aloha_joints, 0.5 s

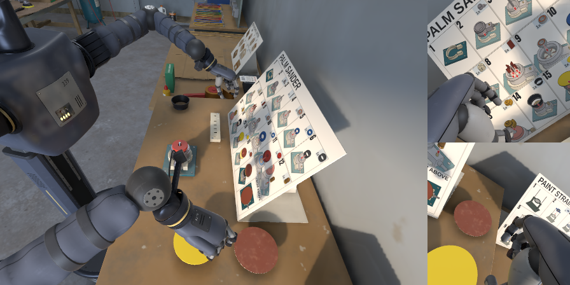R joints 72 50 -63 103 54 -80 48, 602 -238 153, 0 0 -100, 100 0 0, 38, tips 15 11 114, 15 84 115, 6 43 74, -10 40 66, -21 39 59. L joints 118 76 -122 117 52 -52 65, 556 355 168, 21 -3 -98, -97 -14 -21, 24, tips 15 -20 125, 15 -74 126, 6 -44 74, -10 -41 66, -21 -39 60. Torso joints 683. Base. Camera 624 -430 656, -10 70 -70, 98 20 6
[2.064, 1.327, -2.121, 2.050, 0.913, -0.907, 1.138, 0.25, 0.015, -0.020, 0.125, 0.015, -0.074, 0.126, 0.006, -0.044, 0.074, -0.010, -0.041, 0.066, -0.021, -0.039, 0.060, 1.255, 0.881, -1.105, 1.804, 0.944, -1.390, 0.839, 0.39, 0.015, 0.011, 0.114, 0.015, 0.084, 0.115, 0.006, 0.043, 0.074, -0.010, 0.040, 0.066, -0.021, 0.039, 0.059, 0.683, 0.000, 0.000, 0.000]

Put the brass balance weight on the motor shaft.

[2.015, 1.263, -2.090, 1.738, 0.893, -1.020, 1.582, 0.26, 0.015, -0.020, 0.125, 0.015, -0.074, 0.126, 0.006, -0.043, 0.074, -0.010, -0.041, 0.066, -0.021, -0.039, 0.059, 1.256, 0.881, -1.105, 1.804, 0.945, -1.391, 0.838, 0.40, 0.015, 0.011, 0.114, 0.015, 0.083, 0.115, 0.006, 0.044, 0.073, -0.010, 0.040, 0.066, -0.021, 0.039, 0.059, 0.682, 0.000, 0.000, 0.000]
